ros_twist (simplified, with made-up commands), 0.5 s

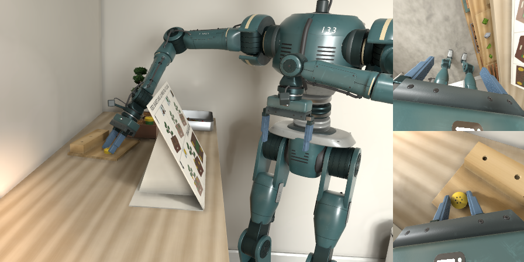R 457 -537 886, 60 -17 -79, -28 -96 0, 39. L 360 59 1019, 0 0 -100, 0 -100 0, 110. Base. Camera 1340 447 1317, -79 -55 -26, -58 81 5

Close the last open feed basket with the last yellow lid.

right_twist: {linear: {x: -0.041, y: -0.007, z: 0.043}, angular: {x: -0.04, y: 0.00, z: -0.07}}
right_gripper: {position: 0.035}
left_twist: {linear: {x: 0.000, y: 0.000, z: 0.000}, angular: {x: 0.00, y: 0.00, z: 0.00}}
left_gripper: {position: 0.110}
cmd_vel: {linear: {x: 0.000, y: 0.000}, angular: {z: 0.000}}
